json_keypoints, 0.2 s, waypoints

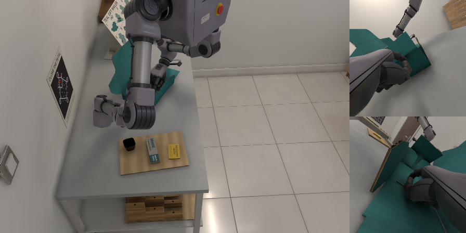R 262 -48 -15, -9 40 -91, -18 90 41, 0, tips 32 78 94, 26 109 121, 5 40 64, -11 38 59, -27 37 54. L 192 243 54, 13 -37 -92, -29 87 -40, 0, tips 32 -78 95, 27 -117 119, 5 -40 64, -11 -37 59, -27 -36 54. Base. Camera -653 885 1110, 45 -53 -72, -77 -64 -2
{"right": {"points": [272.4, -95.4, 94.5, 263.8, -56.8, -19.3, 260.2, -38.9, -11.2], "thumb": [32.5, 77.8, 94.3], "index": [26.4, 109.4, 121.3], "middle": [5.0, 40.5, 63.9], "ring": [-11.2, 37.5, 58.7], "little": [-26.9, 36.5, 54.4]}, "left": {"points": [176.9, 287.7, 164.0, 189.0, 251.4, 49.8, 194.9, 234.0, 57.7], "thumb": [32.4, -78.4, 94.7], "index": [27.2, -117.3, 118.7], "middle": [5.0, -40.2, 64.2], "ring": [-11.2, -37.2, 58.8], "little": [-26.8, -36.0, 54.1]}, "base": [0.0, 0.0, 0.000]}

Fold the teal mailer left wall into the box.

{"right": {"points": [270.1, -94.2, 87.5, 263.1, -57.6, -27.0, 259.3, -39.5, -19.3], "thumb": [31.6, 66.6, 105.2], "index": [25.4, 104.4, 123.3], "middle": [5.0, 40.5, 63.8], "ring": [-11.0, 37.5, 58.9], "little": [-26.3, 35.6, 55.1]}, "left": {"points": [180.8, 271.0, 169.7, 192.3, 236.9, 54.8, 198.3, 219.4, 62.4], "thumb": [33.3, -78.3, 94.8], "index": [27.2, -118.3, 117.7], "middle": [5.0, -40.1, 64.4], "ring": [-11.0, -37.2, 58.7], "little": [-26.5, -36.1, 54.5]}, "base": [0.0, -0.3, 0.000]}
